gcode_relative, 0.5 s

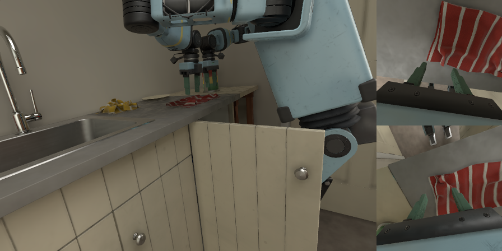R 408 -128 983, -1 0 -100, 9 100 0, 60. L 397 86 980, 9 -1 -100, -9 -100 0, 61. Base. Camera -70 836 1064, 54 -80 -26, -84 -53 -12

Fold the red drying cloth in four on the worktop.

T1 G91 G1 X70.3 Y18.9 Z13.7 A0.5 B6.0 C-0.3 S66.4
T2 G91 G1 X-0.3 Y-35.1 Z16.6 A-0.2 B-6.1 C0.0 S66.1
